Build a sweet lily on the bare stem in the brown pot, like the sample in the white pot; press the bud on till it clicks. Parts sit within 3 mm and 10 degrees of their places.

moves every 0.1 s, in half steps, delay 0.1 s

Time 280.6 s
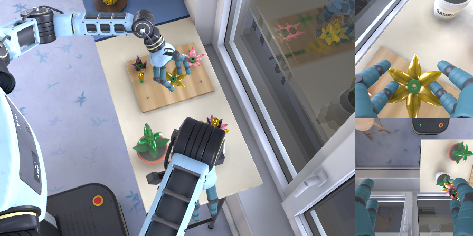C565 R512704306499600500469500595112t519434631i519566631m481566631r481434631e476662239 L504787419544582463435501424067t519542631i519458631m481468631r481533631e403740435

L470396408
L467406396
L465412388498500499500
L464416385
L464418383e523506491
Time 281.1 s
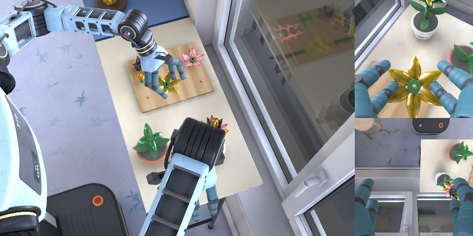C565 R512704306499600500469500595112t519434631i519566631m481566631r481434631e476662240 L498767401544582464435501424067t519542631i519458631m481468631r481533631e400735439

L462420383
L463422381
L461430378499500502500
L463446379
L464466383
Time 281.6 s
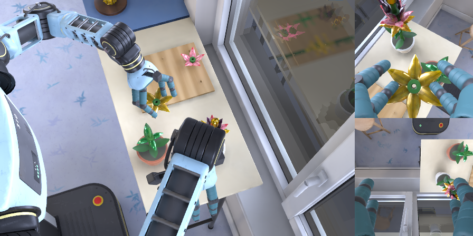C565 R512704306500600500469500595112t519434631i519566631m481566631r481434631e477662240 L491752377544582464436501424067t519542631i519458631m481468631r481533631e407736437

L470490401498500499500
L476508426
L483512454
L489510479
hold
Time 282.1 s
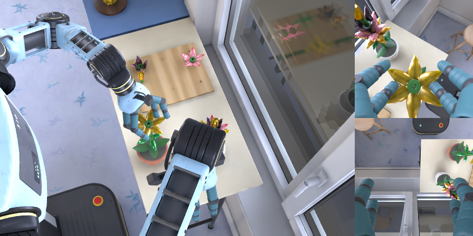C565 R512704306500600500469500595112t519434631i519566631m481566631r481434631e477662240 L487751361544582463436500423067t519542631i519458631m481468631r481533631e415740431

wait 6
L498500501
hold
hold
hold
hold
L498504501
L498506501
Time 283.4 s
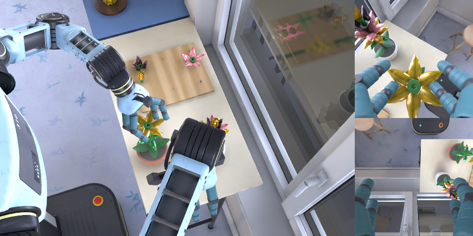C565 R512704306500600500469500595112t519434631i519566631m481566631r481434631e476662240 L486752361544582463436500423067t519542631i519458631m481468631r481533631e415740431

L498508501
L498508499
L498510499
L498510499
L498510501
